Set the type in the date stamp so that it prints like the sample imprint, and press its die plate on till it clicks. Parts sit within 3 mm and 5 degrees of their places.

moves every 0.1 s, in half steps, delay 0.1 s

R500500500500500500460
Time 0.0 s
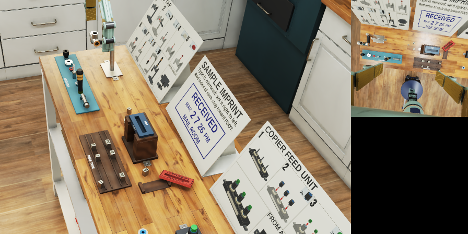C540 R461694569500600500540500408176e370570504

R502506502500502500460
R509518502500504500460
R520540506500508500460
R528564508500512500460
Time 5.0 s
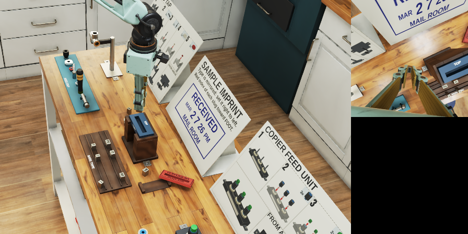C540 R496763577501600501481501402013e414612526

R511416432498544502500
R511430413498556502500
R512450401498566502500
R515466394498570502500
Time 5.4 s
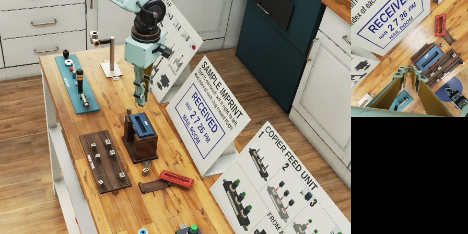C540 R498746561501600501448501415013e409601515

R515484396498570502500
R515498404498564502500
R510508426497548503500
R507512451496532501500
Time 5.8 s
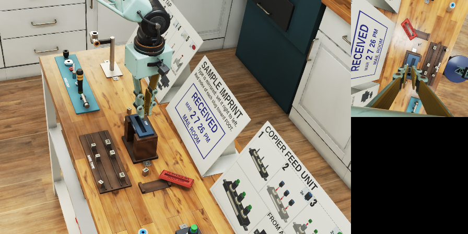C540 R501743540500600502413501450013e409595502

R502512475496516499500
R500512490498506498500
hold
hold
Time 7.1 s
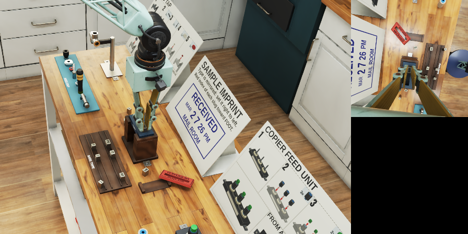C540 R501751535500600500409500460013e412597499

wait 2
R500500500
hold
R500500500500500500515
hold
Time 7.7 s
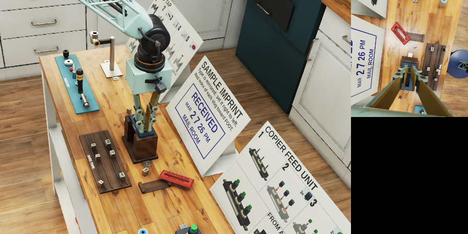C540 R502752535500600500409500460013e413598500

hold
hold
hold
hold
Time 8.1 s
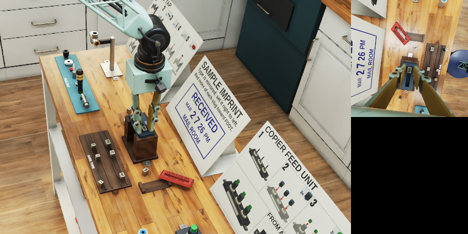C540 R502752534500600500409500460028e413598500

R500490500
R499480504500502500500
R494472520500512500500
R489476541500524500500
R483484570498536500500
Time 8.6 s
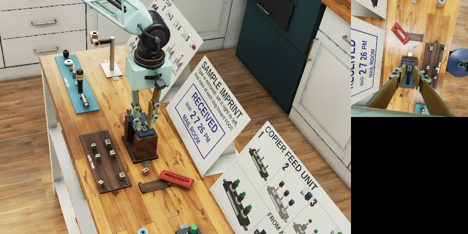C540 R501749536500600501407500463028e411596500

R479496589498548500500
R476510600500554502500
R476520600500554500500
R477534596502550500500
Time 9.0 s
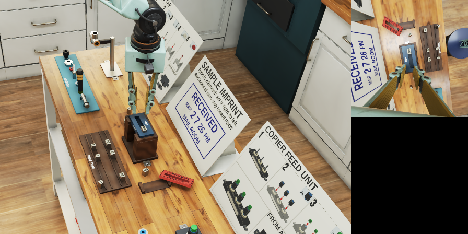C540 R497747554500600500400500495028e409598510

R476548594502548500500
R479554587502548500500
R478556585502546500500
R481556578504542499500
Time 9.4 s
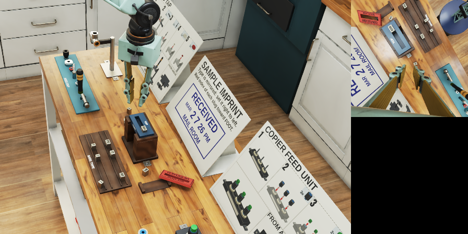C540 R492756573500600499405500533028e409606523

R485552567504536499500
R488542548504526499500
R494530528504514499500
R496518511504506499500
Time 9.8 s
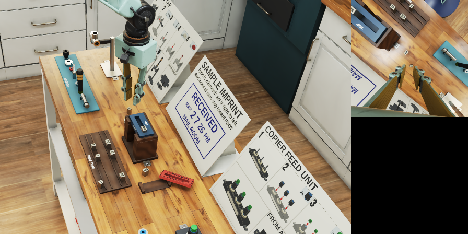C540 R488767588499600499418500557028e411614533

R499512504
R500506502502502500500
R500502500
hold
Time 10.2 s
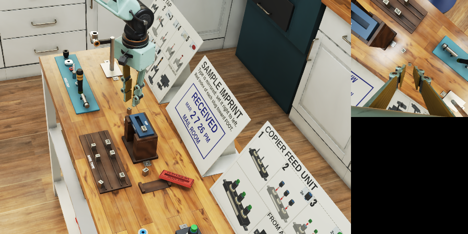C540 R488770590500600500420500560028e411616534

hold
hold
R500512500500498500500
R500524500
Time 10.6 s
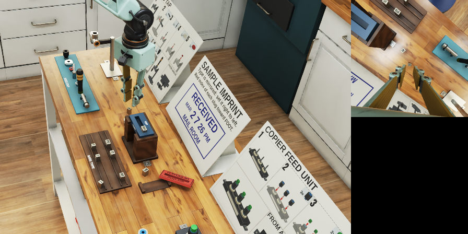C540 R488770590500600500420500560028e411615534

R500532500
R500528500
R500520500
R500514500
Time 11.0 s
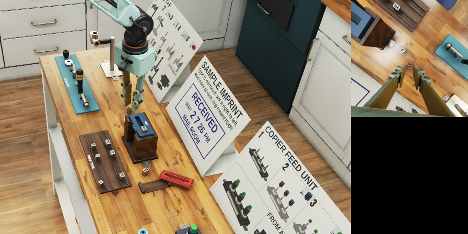C540 R488776590499600500419500559028e413618535

hold
hold
R500500498500498500481
hold
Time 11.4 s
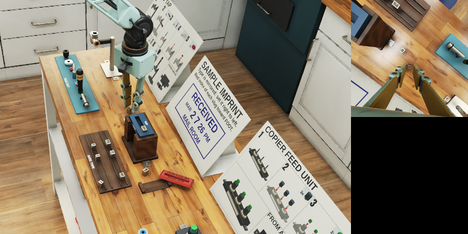C540 R488778590500600500419500559028e413619536

R500500500
hold
hold
hold
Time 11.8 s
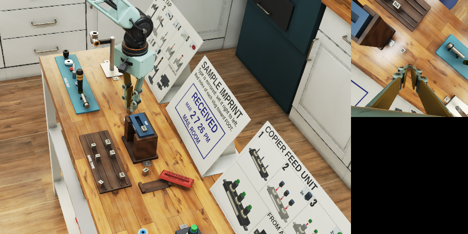C540 R488778589500600500419500558013e413619536

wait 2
R500490500
R500480498
R502468489500494500500
R505462478500486500500
R510444463500476500500
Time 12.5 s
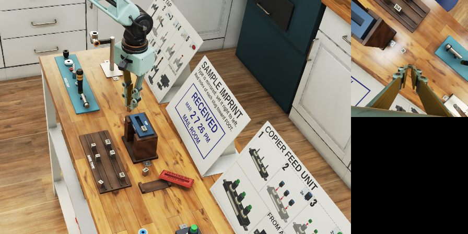C540 R488774589500600500418500557013e412617534

R513428448500470500500
R514416437498464502500
R514414435498460502500
R515420431497458503500
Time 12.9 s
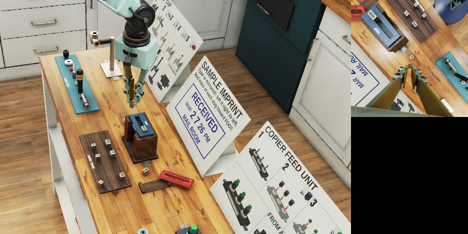C540 R490759579501600501407500538013e409607525

R518430424496454501500
R521448411496446501500
R523466404498440502500
R521486405498442502500
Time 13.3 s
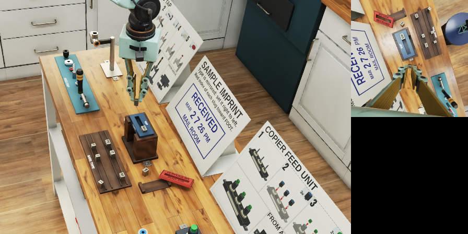C540 R494744562501600500400501503013e406597513

R519500414496448501500
R514510437496462499500
R509512459496476499500
R505512478498486500500
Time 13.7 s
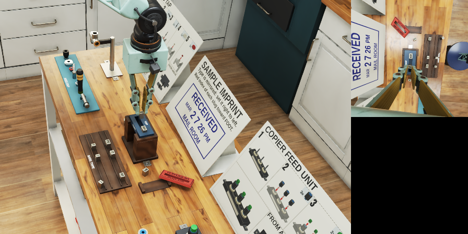C540 R498743544500600501406500466013e408594503

R502510491498494500500
R502506498
hold
R500500500500500498500
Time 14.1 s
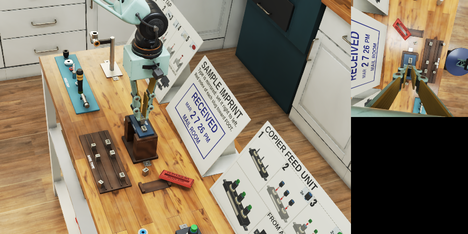C540 R499745541499600500408499460013e409595502

hold
hold
hold
R500508500
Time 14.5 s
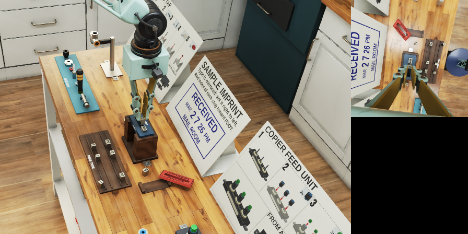C540 R499745541500600500408500460013e409595503

R500520500
R500528500
R500526498
R502520498
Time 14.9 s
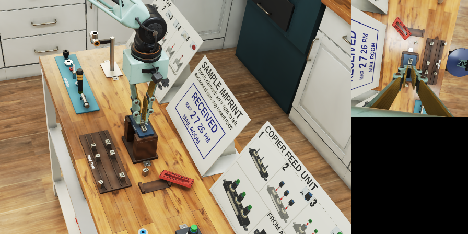C540 R498750541500600499408500460013e410596503

R502514498
hold
hold
hold
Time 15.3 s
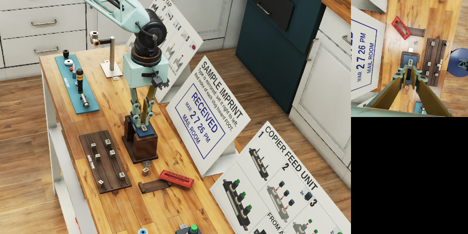C540 R499752541500600500408500460013e411598503

R500500500500500500515
hold
hold
hold
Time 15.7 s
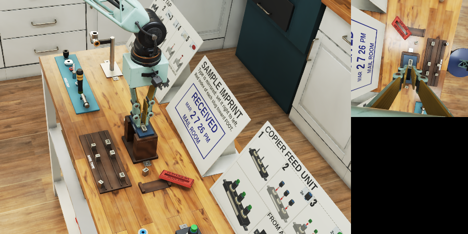C540 R499752541500600500408500460016e411598503

hold
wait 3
R500488500
R497478497500502500500
R487472480500514500500
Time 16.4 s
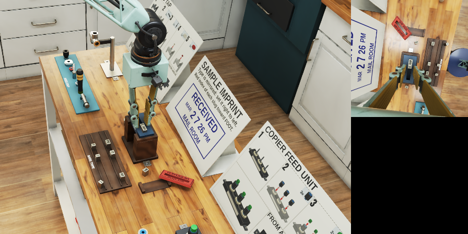C540 R499752541500600500408500460028e411597503

R478480458500528500500
R464496434500544500500
R455512418500556502500
R451532411500560502500
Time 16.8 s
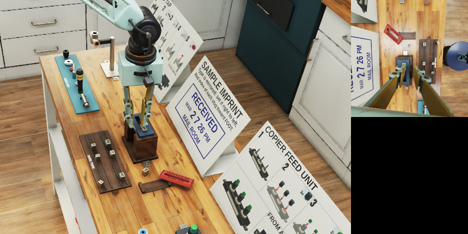C540 R494748533501600500402501478028e406591498

R451544413500560502500
R452552417498558502500
R455554418498556502500
R458552423498552502500
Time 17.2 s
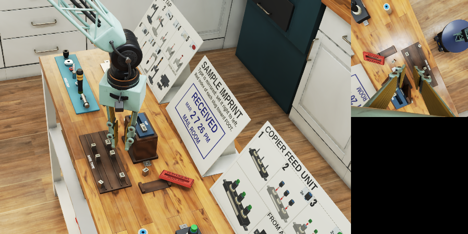C540 R484756514501600501403500523028e405587489

R462546431498546500500
R472534449496534501500
R480522466496524501500
R489512480498514502500
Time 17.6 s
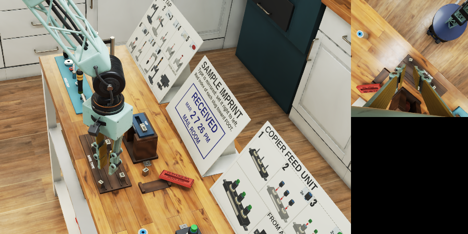C540 R476766500501600501416500554028e407587482

R493506489498506502500
R497504495498502500500
hold
hold
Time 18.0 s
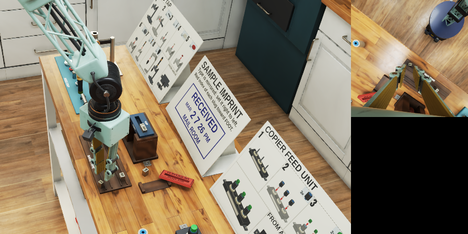C540 R474768497500600501420500560028e407588481

hold
hold
hold
R500512500
R500524500
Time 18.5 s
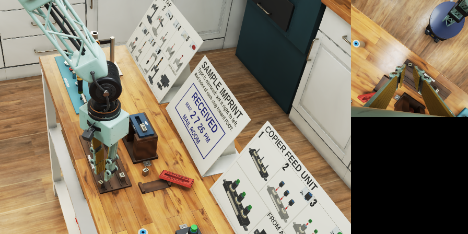C540 R474768497500600500420500560028e407588481

R500532500
R498528500
R498520498
R500512500
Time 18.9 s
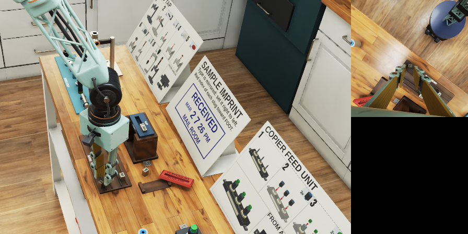C540 R474774497500600500420500560028e411591482

R500506500
hold
hold
R500500500500500500481
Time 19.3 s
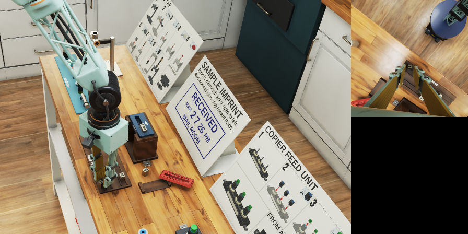C540 R474776497500600500420500560028e412592482

hold
hold
hold
hold
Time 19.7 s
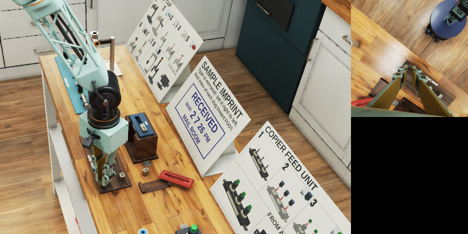C540 R474776497500600500420500560013e412592482

hold
R500500500500500500496
R500500500500500500505
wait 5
R500490500
R502480502
R507472511500494500500
R512470524500486500500
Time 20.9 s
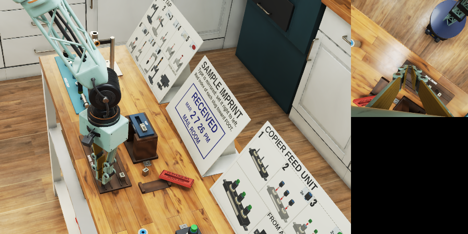C540 R474773497500600500420500560013e410590482

R520458543498472502500
R530444561500460500500
R535436574500454500500
R538436577500452500500
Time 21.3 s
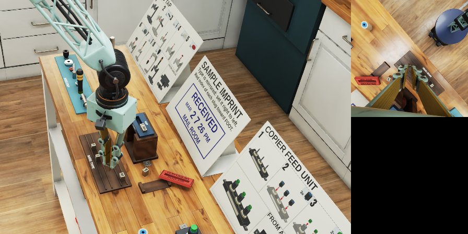C540 R479763507500600500408500540013e407588486

R538436577502450502500
R538436577502450502500
R541440581502448500500
R542450585502446500500
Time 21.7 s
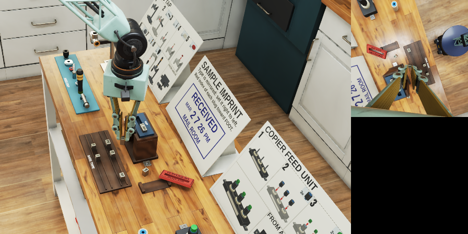C540 R487749524499600499400499504013e404587493

R542470585502448500500
R541488579504452499500
R530504559504462499500
R519512537503474497500
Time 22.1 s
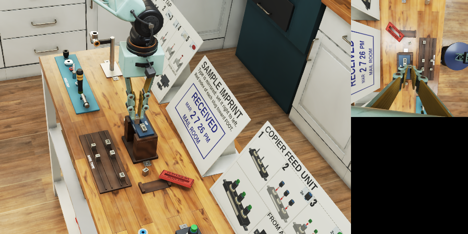C540 R496743541499600499405498467013e406592501

R510514518503488497500
R504510507
R500506502502498500500
hold
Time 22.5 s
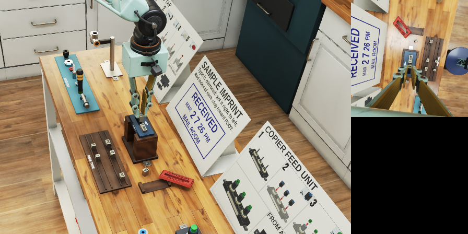C540 R497745544499600500408500460013e408595504

hold
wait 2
R500508500
R500516500
R502520500
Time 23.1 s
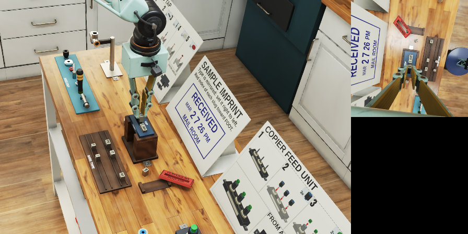C540 R497746544499600500409500459013e408595504

R500520500
R500520498
R502520498
R502514498
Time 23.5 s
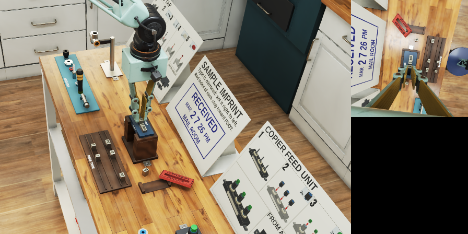C540 R497750544499600500409499459013e410597505

R502508500
R500502500500500498500
hold
hold
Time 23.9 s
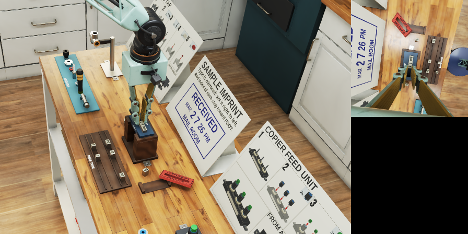C540 R498752544500600500409500459013e411598505

R500500500500500500515
hold
hold
hold
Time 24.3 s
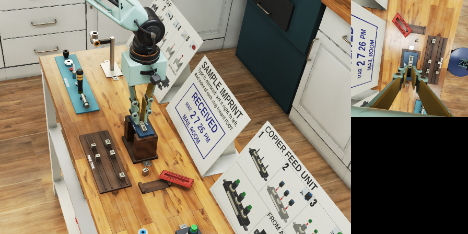C540 R498752544500600500409500459017e411598505

hold
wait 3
R500488500
R498478502500496500500
R491472514500480500500
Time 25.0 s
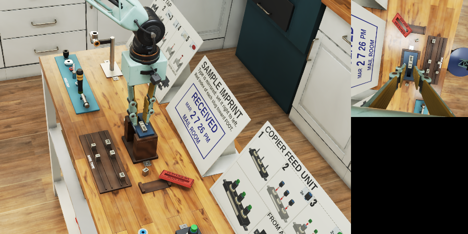C540 R498752544500600500409500459028e410597505

R484478528500460500500
R475488545500440500500
R470496556500424500500
R467500563500418500500
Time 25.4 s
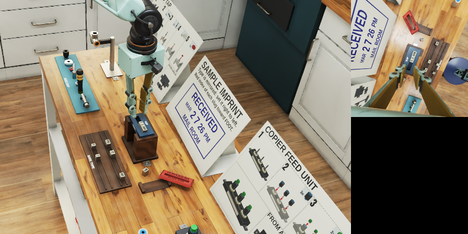C540 R494747549500600500424501436028e407595507

R465500563500416500500
R468502559500420500500
R469510554500426502500
R475532545500438502500
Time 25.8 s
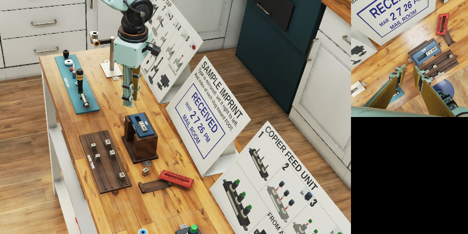C540 R487747563501600500475500403028e403595514

R481556535500452502500
R489578523502470500500
R492586512502482500500
R497572505502492500500
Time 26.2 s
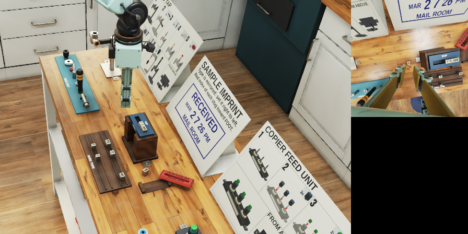C540 R483758570500600499512499401028e405600521

R500548502502498500500
R500526500
R500514500
R500508500
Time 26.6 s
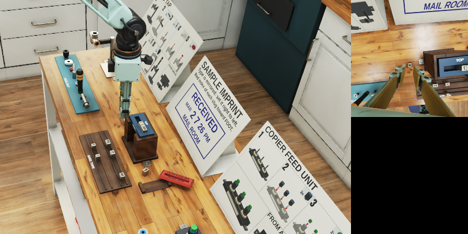C540 R483769571500600500516500401028e409606524

hold
hold
hold
hold
R500512500
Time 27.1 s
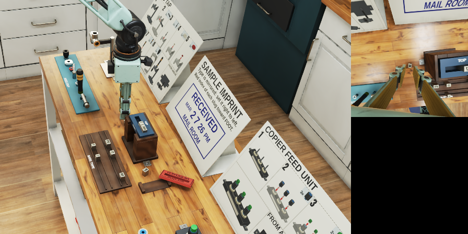C540 R483770571500600500516500401028e409606524

R498522498
R498530498500498500500
R500528500
R500522500
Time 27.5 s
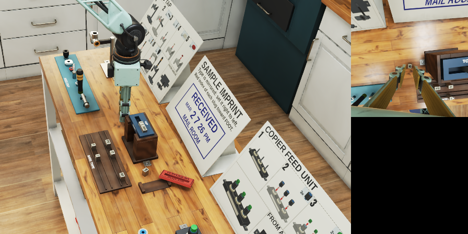C540 R482774571500600500517500401028e411608525

R500514500
hold
hold
hold
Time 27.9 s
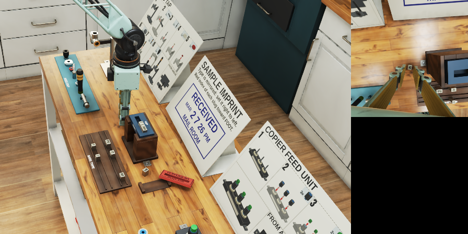C540 R482778571500600500517500401028e412610526

R500500500500500500481
hold
hold
hold
hold
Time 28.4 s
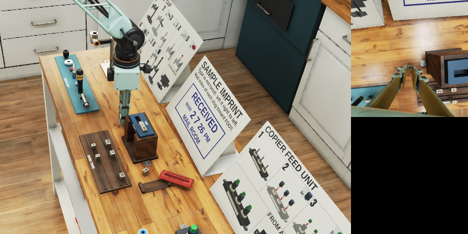C540 R482778571500600500517500401013e412610526

hold
R500500500500500500496
R500500500500500500505
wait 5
R500486500
R500468500
R501440496500506500500
R504420491500514500500
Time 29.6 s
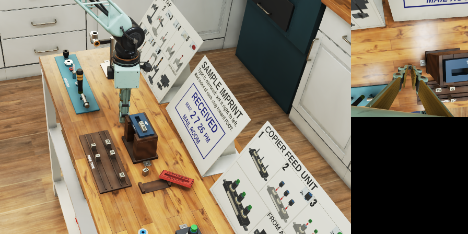C540 R482775571500600500517500401013e411608525

R510406479500530502500
R518408469500548502500
R525422457498566502500
R530436450498576502500
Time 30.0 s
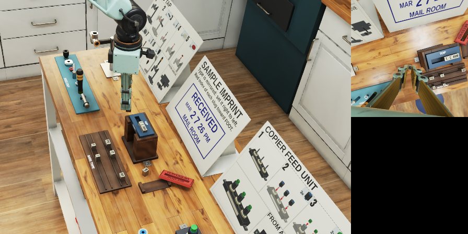C540 R484756567501600501495501400013e405598518

R533442447498582502500
R531444446498584502500
R529452448498580500500
R528462453498574500500
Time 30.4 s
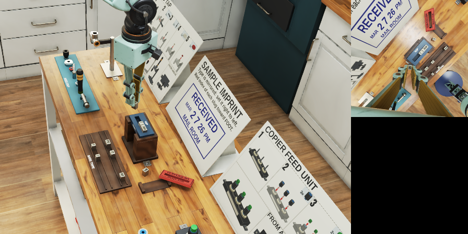C540 R491743556500600501439500421013e404593509

R522488462498558500500
R517516474498540500500
R509534486498522500500
R503536493500510498500
